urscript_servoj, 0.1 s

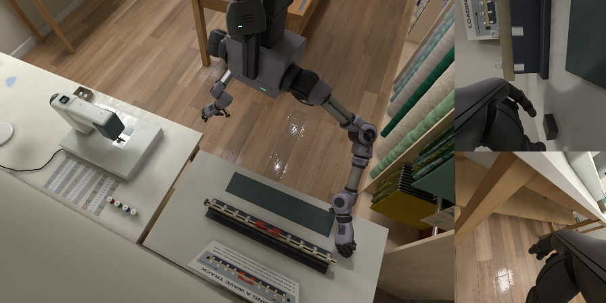R joints -53 5 134 150 72 -135, 105 -268 798, -30 -14 -94, 75 -65 -14, 96, tips 15 -12 123, 26 105 124, 5 106 125, -16 106 122, -40 102 103. L joints -27 58 72 -53 -24 72, 380 740 916, 15 80 -57, -98 7 -16, 24, tips 15 -20 124, 23 -73 125, 5 -43 74, -11 -40 65, -27 -38 59. Torso joints 521. Base. Camera 809 467 2207, -35 -32 -88, -60 80 -5
servoj([-0.9240, 0.0854, 2.3377, 2.6176, 1.2520, -2.3495]) # right
rq_move(0) # right
set_thumb([0.015, -0.012, 0.123]) # right
set_index([0.026, 0.105, 0.124]) # right
set_middle([0.005, 0.106, 0.125]) # right
set_ring([-0.016, 0.106, 0.122]) # right
set_little([-0.040, 0.102, 0.103]) # right
servoj([-0.4760, 1.0152, 1.2589, -0.9332, -0.4124, 1.2650]) # left
rq_move(192) # left
set_thumb([0.015, -0.020, 0.124]) # left
set_index([0.023, -0.073, 0.125]) # left
set_middle([0.005, -0.043, 0.074]) # left
set_ring([-0.011, -0.040, 0.065]) # left
set_little([-0.027, -0.038, 0.059]) # left
set_torso([0.521])
set_base([0.000, 0.000, 0.0000])

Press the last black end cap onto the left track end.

servoj([-0.4371, 0.9790, 1.2101, -1.0052, -0.3812, 1.2954]) # left
rq_move(199) # left
set_thumb([0.015, -0.023, 0.124]) # left
set_index([0.023, -0.071, 0.125]) # left
set_middle([0.005, -0.044, 0.073]) # left
set_ring([-0.012, -0.040, 0.066]) # left
